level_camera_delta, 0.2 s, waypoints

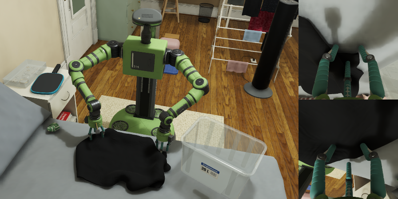R -257 1199 1254, 0 100 -1, -65 0 -76, 71. L 150 1208 1159, -2 99 -13, 94 6 33, 59. Camera 1222, 4 58 81, 100 -6 0

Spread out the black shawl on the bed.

R500503500501500500499 L500504500500500500498
